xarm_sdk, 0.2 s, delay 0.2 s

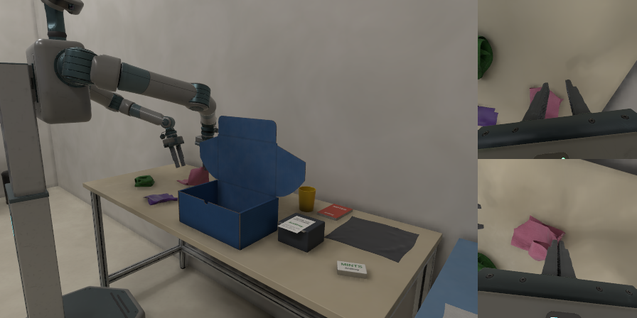R 687 -42 96, -2 13 -99, 28 -95 -13, 3. L 653 178 73, 10 -32 -94, 93 37 -3, 39. Base. Camera -204 -1446 528, 61 76 -23, 78 -62 0
right.set_servo_cartesian([686.7, -42.4, 96.1, -172.6, -1.2, 16.5])
right.set_gripper_position(17)
left.set_servo_cartesian([653.4, 178.4, 73.4, -178.3, 19.6, 112.5])
left.set_gripper_position(257)
base.move(0.0, 0.0, 0.0)

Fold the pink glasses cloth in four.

right.set_servo_cartesian([690.5, -64.1, 84.1, -175.1, -1.0, 21.4])
right.set_gripper_position(8)
left.set_servo_cartesian([658.6, 139.2, 65.8, -178.7, 11.5, 127.8])
left.set_gripper_position(277)
